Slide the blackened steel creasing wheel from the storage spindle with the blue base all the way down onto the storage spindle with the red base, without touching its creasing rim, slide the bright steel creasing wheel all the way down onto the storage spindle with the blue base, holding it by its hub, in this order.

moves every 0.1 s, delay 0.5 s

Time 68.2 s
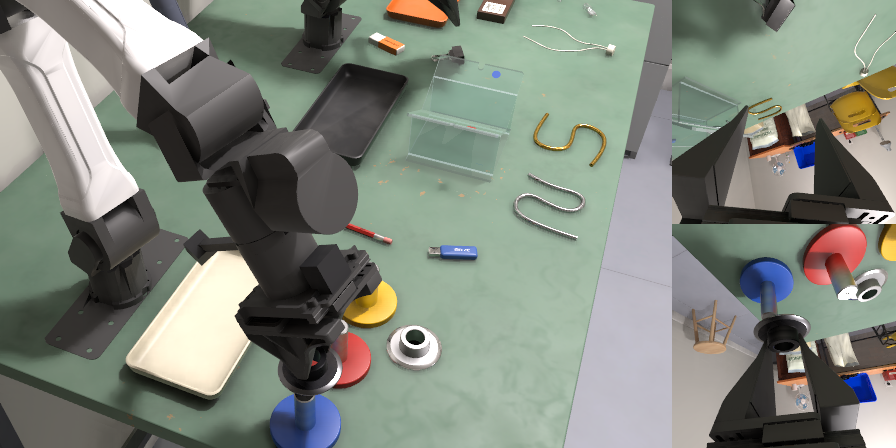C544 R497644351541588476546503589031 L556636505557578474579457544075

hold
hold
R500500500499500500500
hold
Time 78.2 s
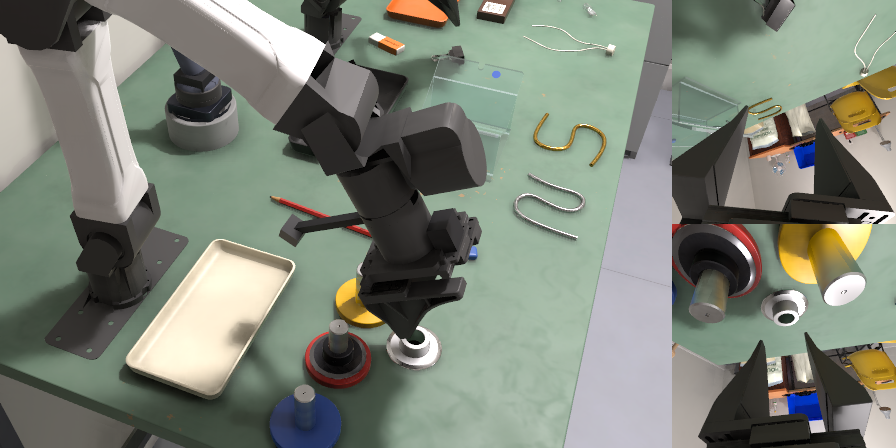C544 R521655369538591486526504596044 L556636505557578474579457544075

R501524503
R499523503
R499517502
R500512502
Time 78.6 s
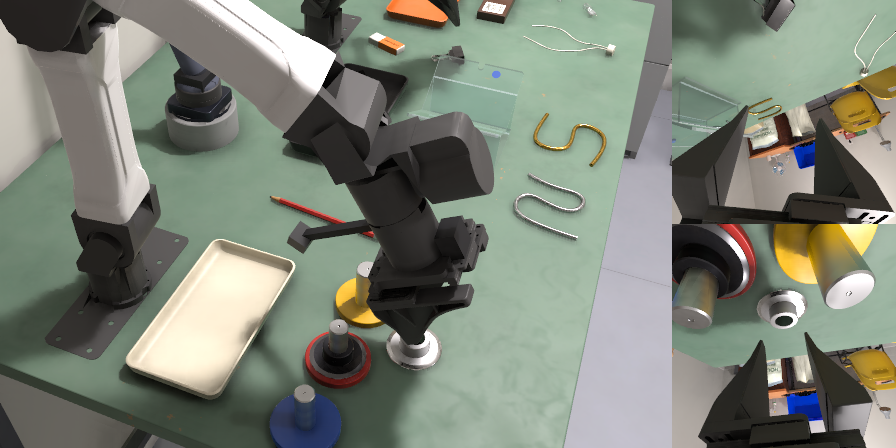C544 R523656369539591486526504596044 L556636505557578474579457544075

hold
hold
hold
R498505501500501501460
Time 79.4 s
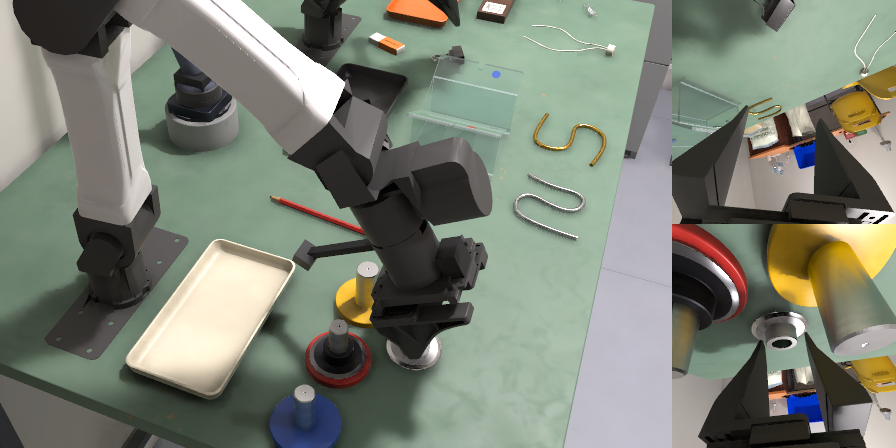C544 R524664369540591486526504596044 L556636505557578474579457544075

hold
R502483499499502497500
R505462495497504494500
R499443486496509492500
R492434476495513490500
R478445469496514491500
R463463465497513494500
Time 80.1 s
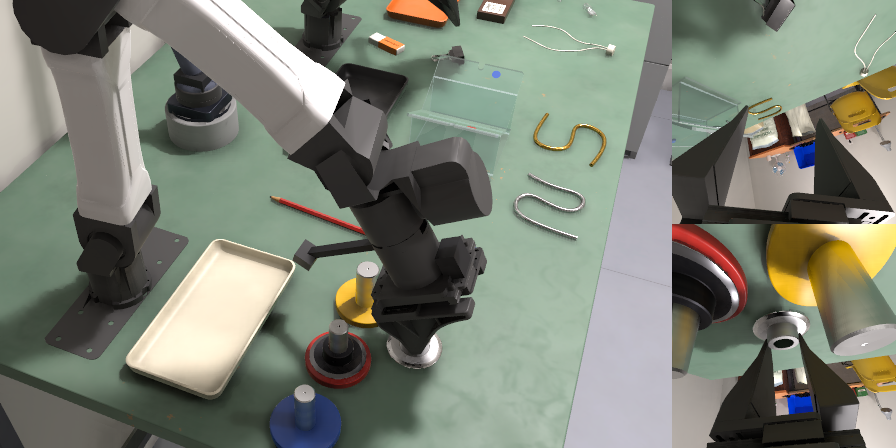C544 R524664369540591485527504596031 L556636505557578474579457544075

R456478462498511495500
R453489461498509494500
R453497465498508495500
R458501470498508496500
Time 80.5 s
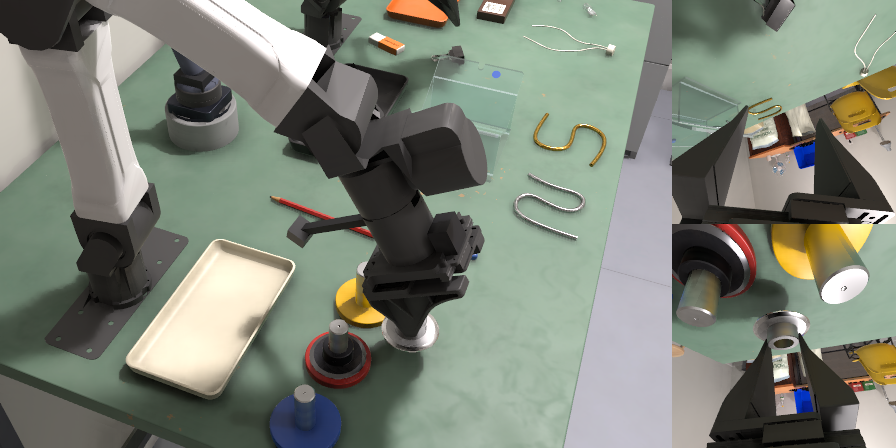C544 R521652367541589480534505594031 L556636505557578474579457544075

R471503478498506496500
R484504486498504496500
R494503492
hold
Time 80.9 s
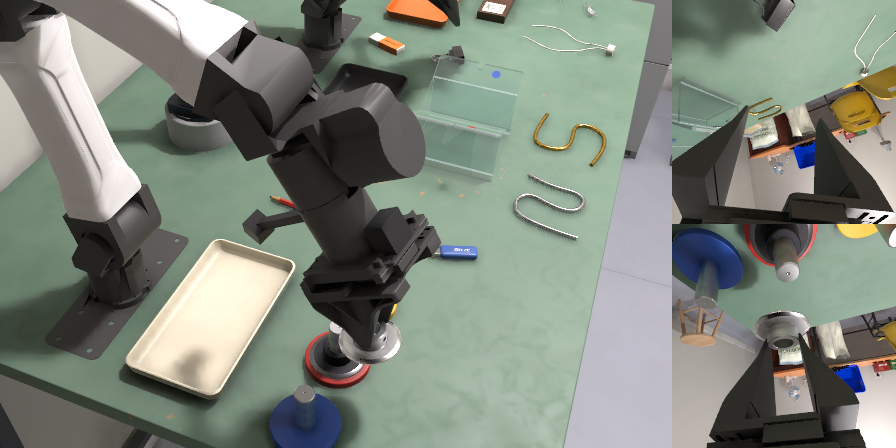C544 R508643354543586472548505588031 L556636505557578474579457544075

hold
hold
R504502499499500498500
R505508500499500499500
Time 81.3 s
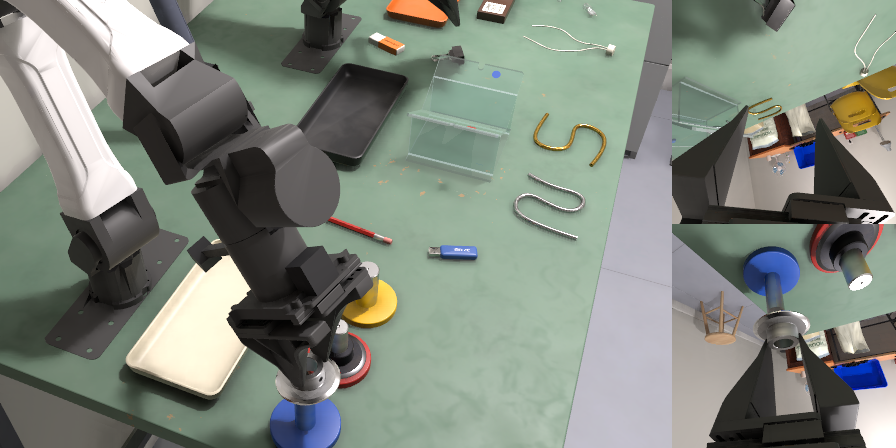C544 R495645347542585467555505583031 L556636505557578474579457544075

R505510500
R506508499
R508502497
R509497495499500499500
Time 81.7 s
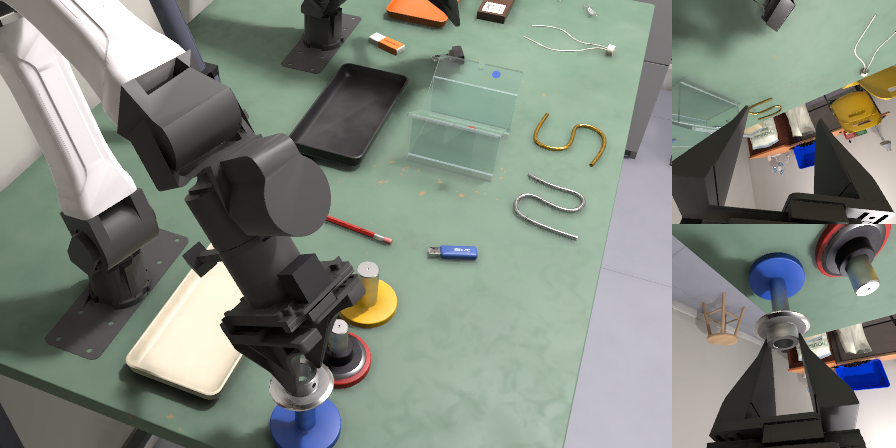C544 R495646346542585467556505583031 L556636505557578474579457544075

R509496495501500502500
R509496496503500504500
R508498496504500505500
R508499496503500503500
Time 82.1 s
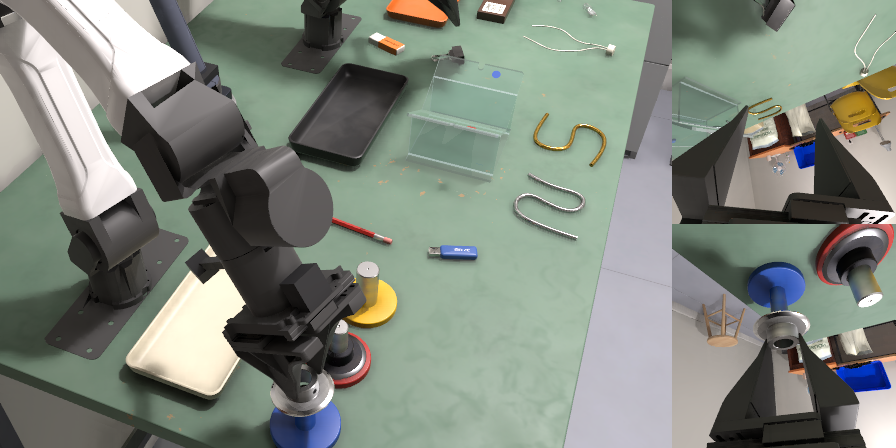C544 R495650347541585467556505583031 L556636505557578474579457544075

R508499496
hold
hold
hold
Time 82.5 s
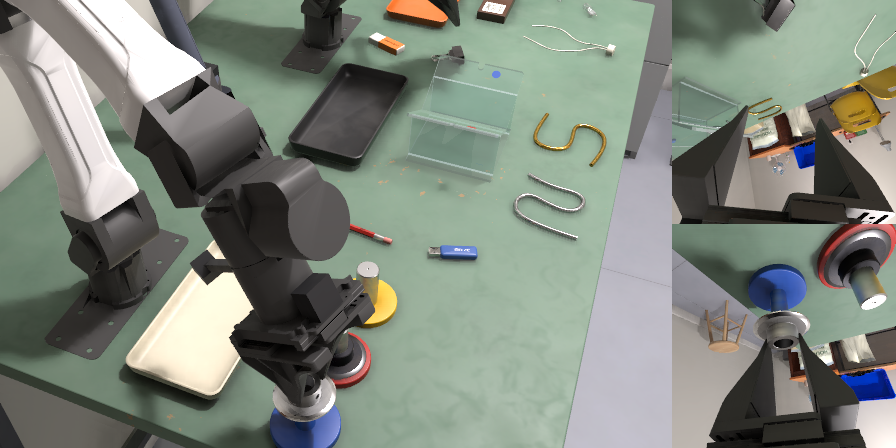C544 R495650346536588470556505583031 L556636505557578474579457544075

R506504496499500498500
R504514497
R503520498499500498500
R503523500
R503521500
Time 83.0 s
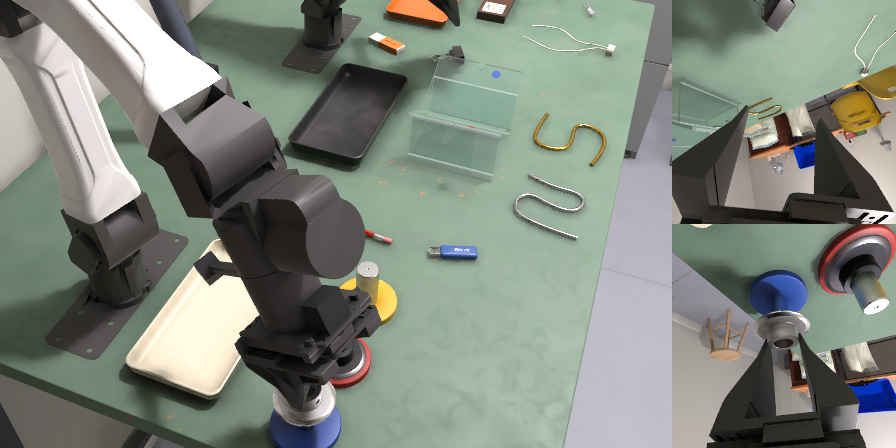C544 R495652346533591473555504583031 L556636505557578474579457544075

R502519500
R501513501500500500500
R500508501501500500513
hold
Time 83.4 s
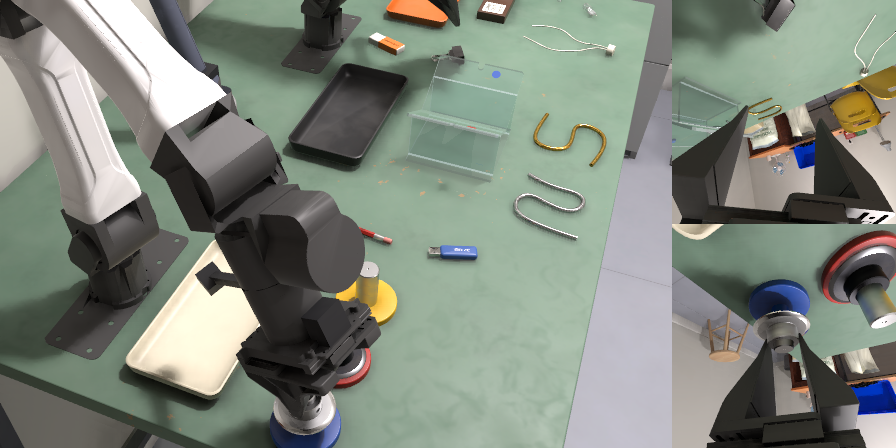C544 R495656346533591473556504583031 L556636505557578474579457544075

hold
R501503502
hold
hold
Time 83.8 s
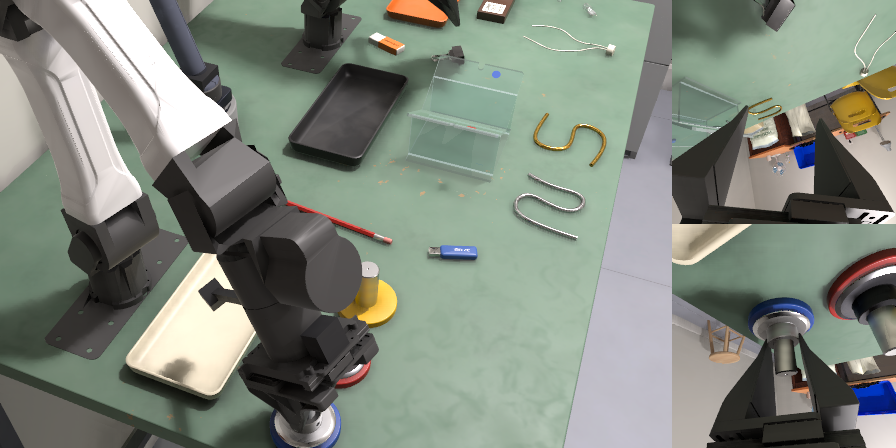C544 R495662346533590473556504583033 L556636505557578474579457544075

R502484500499500499500
R503466498498500497500
R503451497495500493500
R503446497492500489500
R496453504491499487500
R488463510492499487500
R484472512493500488500
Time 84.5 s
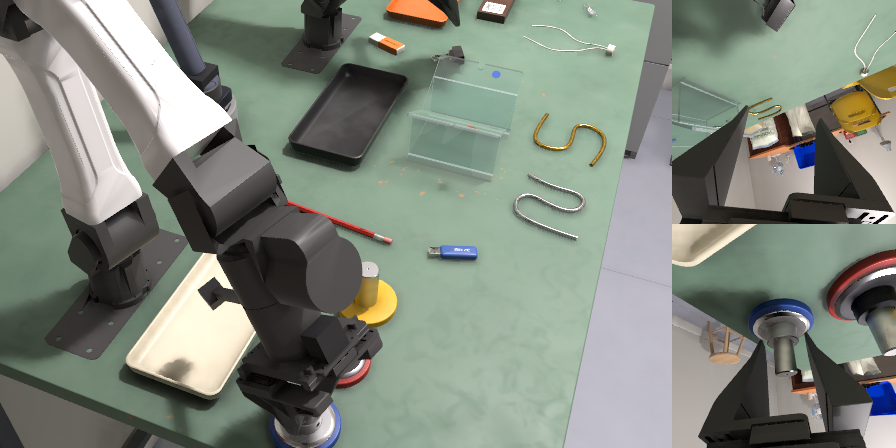C544 R495660347532591474556504583044 L556636505557578474579457544075

R482481513495500491500
R486492511
R491499507500499499500
hold
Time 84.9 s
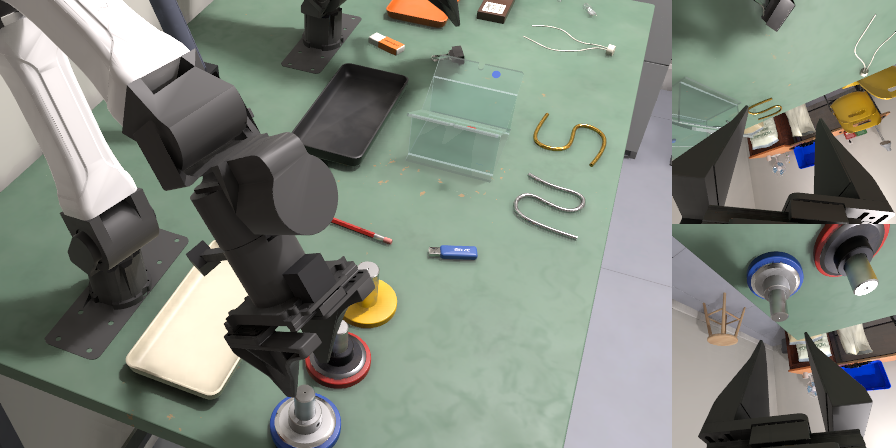C544 R495645347543584466556505583044 L556636505557578474579457544075

hold
hold
hold
hold
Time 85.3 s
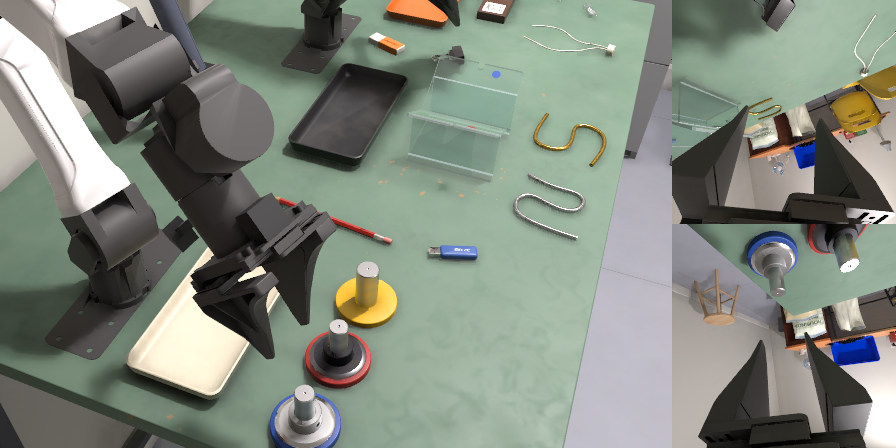C544 R491637350552576460557505582044 L556636505557578474579457544075

hold
hold
hold
hold
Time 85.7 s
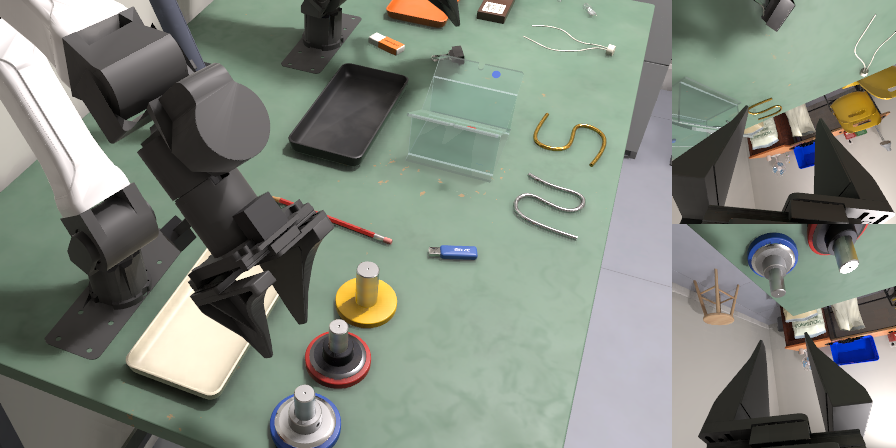C544 R491637350552575460557505582044 L556636505557578474579457544075

hold
hold
hold
hold
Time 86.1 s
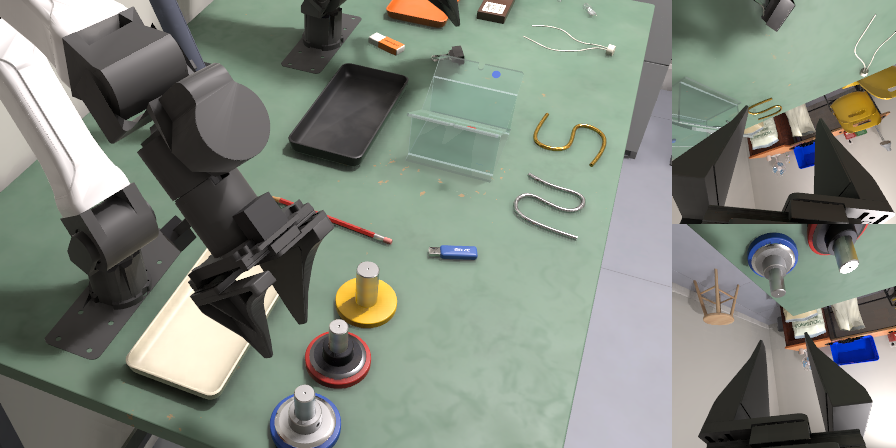C544 R491637350552575460557505582044 L556636505557578474579457544075

done
